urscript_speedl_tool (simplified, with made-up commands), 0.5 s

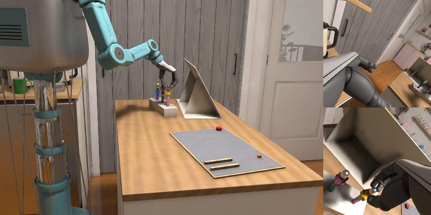R 39 306 1532, 0 100 -2, 98 0 20, 18, tips 15 31 124, 24 63 125, 6 63 125. L -677 164 1769, 85 37 -38, -36 -12 -93, 96, tips 15 12 123, 21 -106 124, 4 -106 125. Base. Camera 463, 0 27 96, 100 -2 0

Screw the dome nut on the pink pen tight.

right: speedl(in_tool([-0.002, -0.002, -0.001, -0.01, -0.01, -1.90]), a=5)
right: rq_move(206)
right: set_thumb([0.000, 0.000, 0.000])
right: set_index([0.000, 0.000, 0.000])
right: set_middle([0.000, 0.000, 0.000])
left: speedl(in_tool([0.000, 0.000, 0.000, 0.00, 0.00, 0.00]), a=5)
left: rq_move(0)
left: set_thumb([0.000, 0.000, 0.000])
left: set_index([0.000, 0.000, 0.000])
left: set_middle([0.000, 0.000, 0.000])
set_base([0.000, 0.000, 0.000])
